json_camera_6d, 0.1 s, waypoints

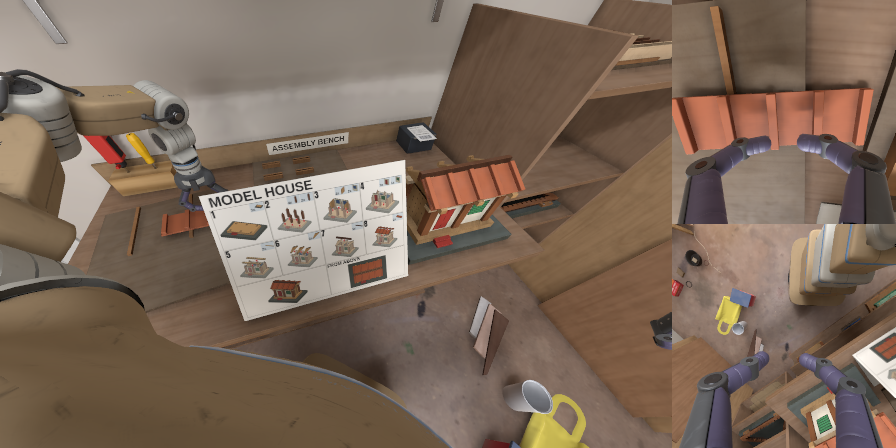R 384 132 232, 0 64 76, -90 -33 27, 34, tips 0 -25 146, 0 25 147. L -387 -47 689, -6 65 76, 92 -25 29, 26, tips 0 22 130, 0 -21 131. Base. Head 25 50. Camera 551, 0 -64 -77
{"right": {"position": [0.384, 0.132, 0.232], "rotation": [-0.428, 0.690, -0.584, -0.904, -0.329, 0.273], "gripper": 0.034, "thumb": [0.000, -0.025, 0.146], "index": [0.000, 0.025, 0.147]}, "left": {"position": [-0.387, -0.047, 0.689], "rotation": [-0.380, -0.717, 0.585, 0.923, -0.250, 0.293], "gripper": 0.026, "thumb": [0.000, 0.022, 0.130], "index": [0.000, -0.021, 0.131]}, "base": [0.000, 0.000, 0.000], "head": [0.435, 0.873]}

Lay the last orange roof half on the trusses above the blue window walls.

{"right": {"position": [0.385, 0.132, 0.232], "rotation": [-0.425, 0.699, -0.575, -0.905, -0.330, 0.269], "gripper": 0.035, "thumb": [0.000, -0.026, 0.146], "index": [0.000, 0.025, 0.147]}, "left": {"position": [-0.397, -0.046, 0.692], "rotation": [-0.376, -0.726, 0.576, 0.925, -0.252, 0.286], "gripper": 0.027, "thumb": [0.000, 0.021, 0.131], "index": [0.000, -0.021, 0.131]}, "base": [0.000, 0.000, 0.000], "head": [0.433, 0.873]}
